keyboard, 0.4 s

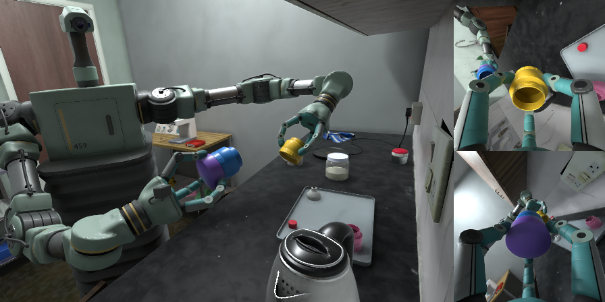R -53 203 482, 80 -24 55, 29 96 0, 63, tips 0 -41 146, 34 18 146, -34 18 146. L 168 219 642, -64 65 -42, 39 74 56, 52, tips 0 32 145, 30 -18 146, -30 -17 146. Base. Camera 469, -2 31 95, 100 8 0

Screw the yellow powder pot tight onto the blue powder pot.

R> d1 k5 e2 l3 x15 index 0 0 1 middle -1 -1 1 L> a84 r37 s65 i6 q9 j26 x15
